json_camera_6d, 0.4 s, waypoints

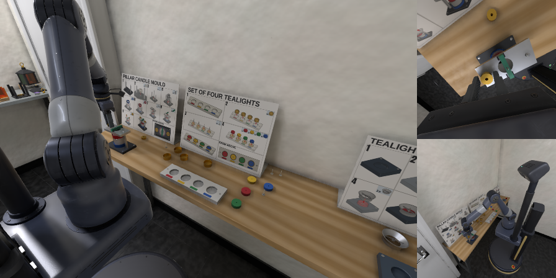R -479 -75 937, -1 86 51, 69 37 -62, 32. Base. Camera 535, 1 -86 -51
{"arm": {"position": [-0.479, -0.075, 0.937], "rotation": [0.722, -0.348, 0.598, 0.692, 0.370, -0.620], "gripper": 0.032}, "base": [0.000, 0.000, 0.000]}

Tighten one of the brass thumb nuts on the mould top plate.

{"arm": {"position": [-0.479, -0.075, 0.937], "rotation": [0.052, -0.510, 0.859, 0.999, 0.031, -0.042], "gripper": 0.000}, "base": [0.000, 0.000, 0.000]}
